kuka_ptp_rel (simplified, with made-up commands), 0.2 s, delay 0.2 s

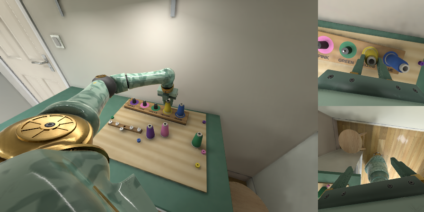R joints 105 74 -87 125 -124 119 -128, 388 -326 220, -1 0 -100, -65 -76 1, 110. L joints 77 62 -71 85 98 -95 77, 561 447 109, 21 11 -97, 44 -90 -1, 35. Torso joints 299. Base. Head 48 39. Camera 139 64 545, 52 58 -63, 74 -67 0

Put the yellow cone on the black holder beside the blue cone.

L: GRIP(49.4)
